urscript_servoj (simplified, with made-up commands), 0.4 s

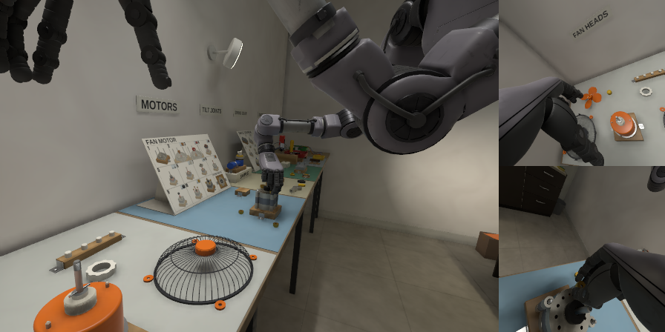R joints -2 44 92 80 -98 -102, 331 -433 105, 1 -1 -100, -27 96 -1, 11, tips 17 35 124, 22 59 124, 5 62 125, -11 40 62, -27 38 56. L joints 40 -20 98 -20 -101 -3, 603 157 394, 0 0 -100, -100 0 0, 96, tips 15 12 123, 26 -105 124, 5 -106 125, -16 -106 122, -40 -102 103. Torso joints 605. Base. Camera 468 399 360, -5 -98 -20, -100 4 5
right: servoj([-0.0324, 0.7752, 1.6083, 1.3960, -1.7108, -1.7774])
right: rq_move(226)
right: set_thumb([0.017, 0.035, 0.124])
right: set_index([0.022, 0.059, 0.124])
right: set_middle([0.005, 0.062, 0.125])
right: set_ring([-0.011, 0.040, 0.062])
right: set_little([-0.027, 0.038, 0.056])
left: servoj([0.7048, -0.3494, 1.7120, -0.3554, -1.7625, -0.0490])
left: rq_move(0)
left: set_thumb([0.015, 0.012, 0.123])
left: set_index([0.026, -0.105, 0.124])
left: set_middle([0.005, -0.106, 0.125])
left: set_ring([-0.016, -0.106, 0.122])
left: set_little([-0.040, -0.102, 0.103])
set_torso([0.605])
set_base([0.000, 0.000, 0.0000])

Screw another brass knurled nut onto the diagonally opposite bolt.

right: servoj([-0.4323, 1.0359, 1.8458, 1.5067, -0.8687, -1.0150])
right: rq_move(255)
right: set_thumb([0.016, 0.048, 0.120])
right: set_index([0.021, 0.056, 0.124])
right: set_middle([0.005, 0.054, 0.122])
right: set_ring([-0.011, 0.041, 0.057])
right: set_little([-0.027, 0.039, 0.053])
left: servoj([0.7063, -0.3494, 1.7102, -0.3552, -1.7618, -0.0483])
set_base([0.000, 0.000, 0.0001])
